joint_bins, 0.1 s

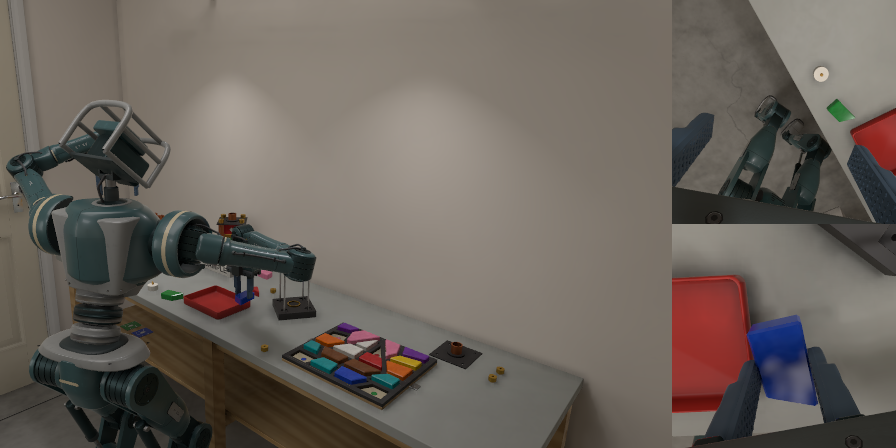R joints 65 58 -72 126 -103 95 74, 360 -220 78, 0 -1 -100, -16 -99 1, 39. L joints 136 59 -101 105 -59 111 -104, 369 287 374, 0 -1 -100, 46 -89 1, 110. Torso joints 373. Base. Camera -1044 -1010 764, 92 31 -26, 33 -94 4

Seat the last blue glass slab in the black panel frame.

124 152 129 137 131 119 91 68 128 128 128 128 128 128 128 255 128 128 128 128
